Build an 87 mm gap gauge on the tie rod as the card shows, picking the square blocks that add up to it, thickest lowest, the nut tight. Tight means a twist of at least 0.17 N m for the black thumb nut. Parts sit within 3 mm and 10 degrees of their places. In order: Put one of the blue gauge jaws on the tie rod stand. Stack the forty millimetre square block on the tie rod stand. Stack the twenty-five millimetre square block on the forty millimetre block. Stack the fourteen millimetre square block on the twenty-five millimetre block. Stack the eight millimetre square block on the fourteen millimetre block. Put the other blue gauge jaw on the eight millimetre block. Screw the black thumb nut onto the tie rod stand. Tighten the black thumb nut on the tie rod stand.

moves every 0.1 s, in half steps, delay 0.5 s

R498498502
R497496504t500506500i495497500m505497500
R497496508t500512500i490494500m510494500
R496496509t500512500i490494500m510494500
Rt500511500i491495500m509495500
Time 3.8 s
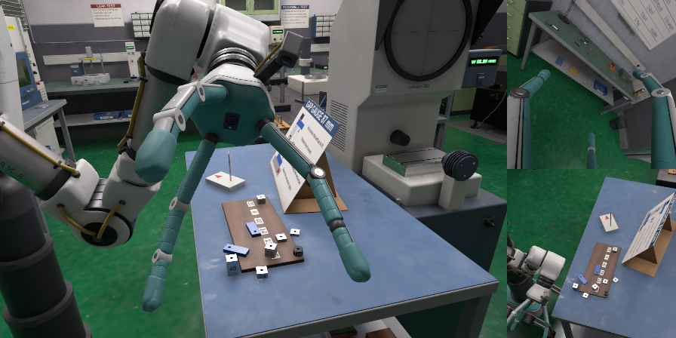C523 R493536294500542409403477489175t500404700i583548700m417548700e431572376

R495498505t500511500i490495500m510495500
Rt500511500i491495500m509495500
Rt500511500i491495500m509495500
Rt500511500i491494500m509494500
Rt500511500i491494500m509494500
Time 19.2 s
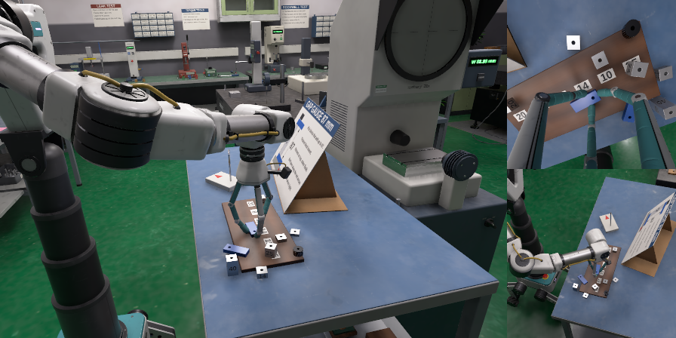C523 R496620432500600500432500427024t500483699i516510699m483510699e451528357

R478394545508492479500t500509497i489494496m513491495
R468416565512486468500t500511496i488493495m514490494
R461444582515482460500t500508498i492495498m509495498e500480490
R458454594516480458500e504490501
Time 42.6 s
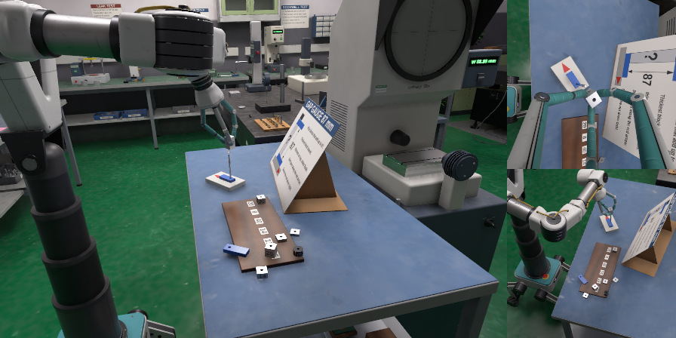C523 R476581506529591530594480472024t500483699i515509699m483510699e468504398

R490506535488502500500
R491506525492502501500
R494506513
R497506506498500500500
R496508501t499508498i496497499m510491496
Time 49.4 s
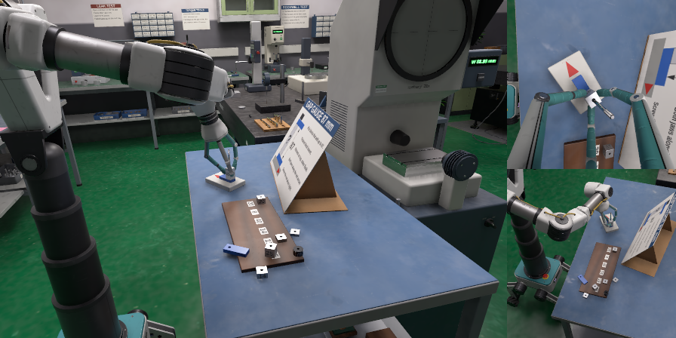C523 R475611512524594523595482475027t500481700i516509699m481511699e465519409

Rt500497500i503502500m499501500
Rm501500500
hold
hold
R498482502
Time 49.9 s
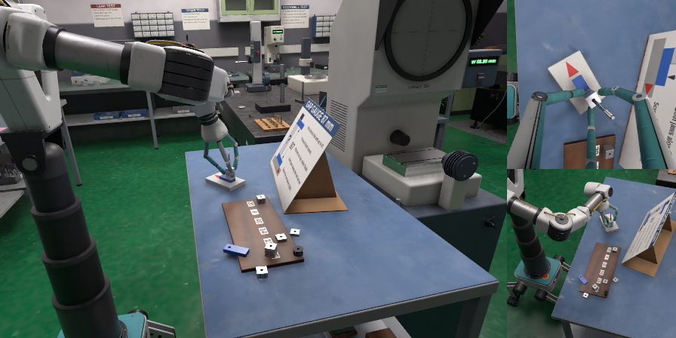C523 R475611512524594523595482475037t500475700i521512699m477513699e465519409

R498462502
R498424502
R498394502
R498366500
R500360488500504500500
R512394447504516499500
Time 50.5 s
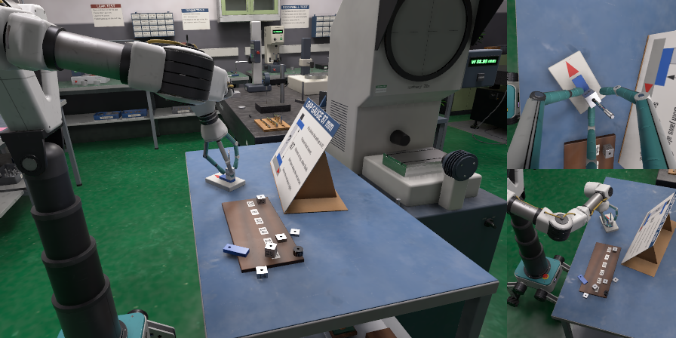C523 R475608512524594523595482475037t500475700i522513699m478512699e465517409

R524444403509530496500t500497500i503501500m498501500
R532490368513542494500i503502500m497502500
R537516352517546495500
R538528348515548497500t500499500
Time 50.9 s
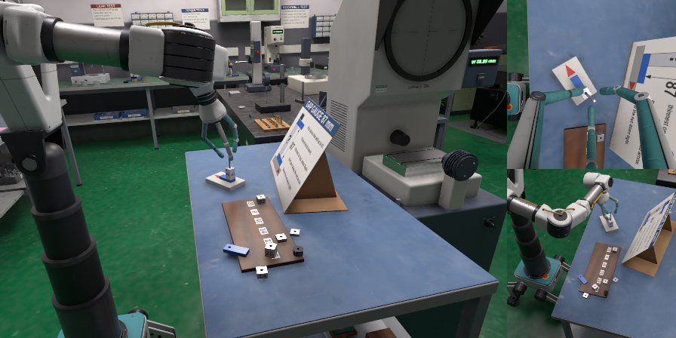C523 R475586511524594524595482474037t500475700i522513699m478512699e467507407

R538532350514548499500
R539532353510548500500
R539532353508546503500e451510377
R539534355503546505500e450506387
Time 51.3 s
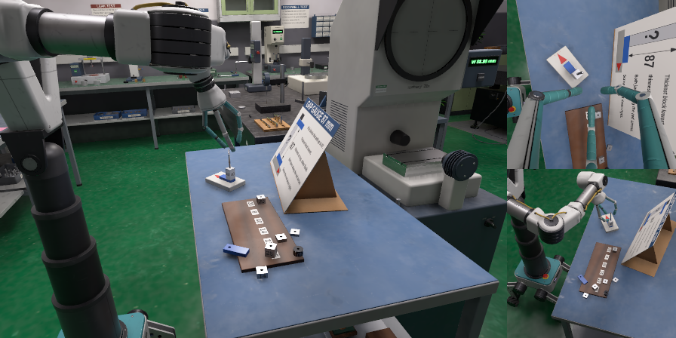C523 R482584489533591525586483451043t500472700i525514699m475514699e467504387

R541536355503548507500e447504399
R540540357498548510500
R542542357496548511500
R542546359491548515500
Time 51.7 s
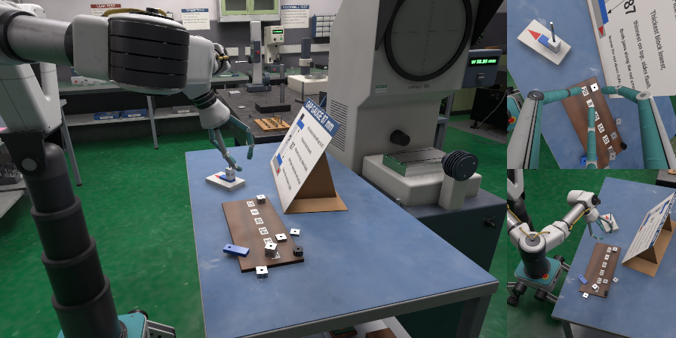C523 R488589466538590522571487431044t500472700i525514699m475514699e460507363

R541550363489548516500
R539548375489546516500
R534542390489540514500
R525532417490530510500
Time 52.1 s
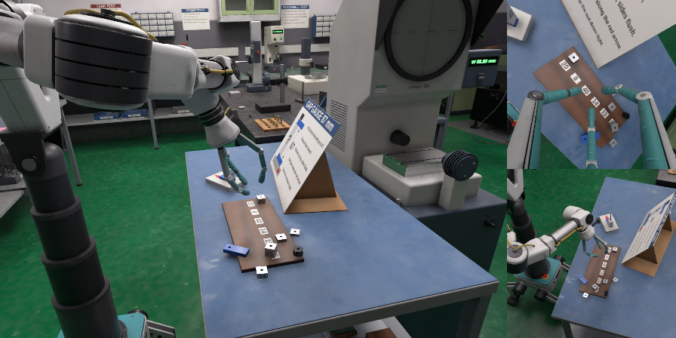C523 R496596441538592512550490414044t500472700i525514699m475514699e452508348

R517522442493522507500
R508510469
hold
hold
